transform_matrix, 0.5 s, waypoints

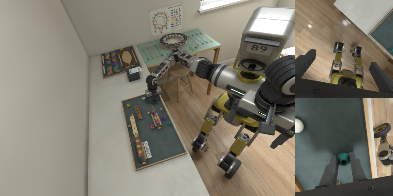R 252 -485 42, 0 0 -100, -89 45 -1, 25. L 382 130 467, 0 0 -100, 0 -100 0, 110. Base. Camera 719 132 891, -38 -58 -72, -73 66 -15
right matrix: -0.448 -0.894 0.005 0.252 -0.894 0.448 -0.003 -0.485 0.001 -0.006 -1.000 0.042; gripper: 0.025
left matrix: 1.000 0.000 0.001 0.382 0.000 -1.000 -0.001 0.130 0.001 0.001 -1.000 0.467; gripper: 0.110
base: 0.000 0.000 0.000

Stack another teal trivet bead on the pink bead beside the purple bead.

right matrix: -0.450 -0.893 0.003 0.292 -0.893 0.450 -0.002 -0.442 0.001 -0.004 -1.000 0.141; gripper: 0.017
